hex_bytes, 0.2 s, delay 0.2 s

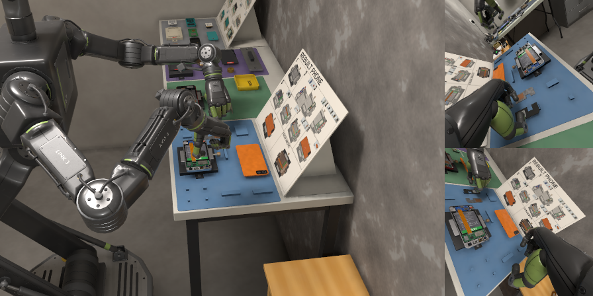R -34 725 1041, 0 100 0, 79 0 62, 25, tips 17 19 107, 17 74 108, 6 43 74, -10 41 66, -22 40 59. L -37 831 1388, 0 100 -1, -23 1 97, 14, tips 17 -26 107, 17 -67 108, 6 -44 74, -10 -40 66, -21 -39 59. Base. Camera 868, 0 56 83, 100 1 0

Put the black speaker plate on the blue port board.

800800800800800800BD98008008008008008008008008008008008008008008007FE8078097F37FE816D95800800800800800800800800800800800800800800800800800800
